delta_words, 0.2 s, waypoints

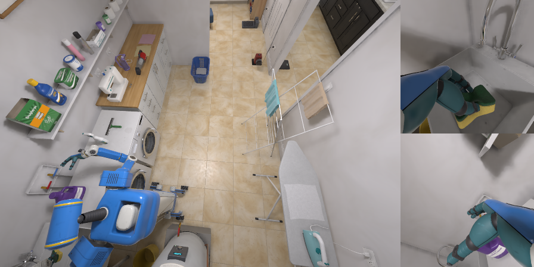R -1157 1062 171, -34 -15 -93, -93 21 31, 96, tips 15 -12 123, 21 106 124, 4 106 125. L -1254 1317 -511, -33 87 36, 33 -25 91, 30, tips 16 -19 126, 22 -63 126, 4 -65 127. Base. Camera 2363, -5 92 38, 100 5 0

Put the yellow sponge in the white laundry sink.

R down 47 tipaway 0 L down 47 tipaway 0 close 16t500492499i500503499m500504499 B500500500
